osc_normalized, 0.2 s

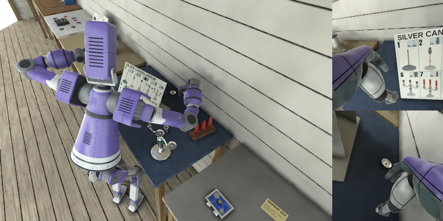R 545 -279 84, 0 1 -100, 67 74 1, 66, tips 15 6 124, 23 87 126, 7 87 125, -10 40 66. L 381 264 253, 4 -34 -94, -100 -9 -1, 37, tips 15 -11 124, 15 -82 125, 6 -44 74, -10 -40 66. Base. Camera -526 -642 1035, 65 31 -70, 42 -91 -1

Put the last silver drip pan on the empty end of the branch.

[0.084, 0.119, -0.095, -0.005, -0.004, 0.021, -0.39, 0.000, 0.000, 0.000, 0.000, 0.000, 0.000, 0.000, 0.000, 0.000, 0.000, 0.000, 0.000, 0.000, 0.000, 0.000, 0.000, 0.000, 0.000, 0.23, 0.000, 0.000, 0.000, 0.000, 0.000, 0.000, 0.000, 0.000, 0.000, 0.000, 0.000, 0.000, 0.000, 0.000, 0.000]
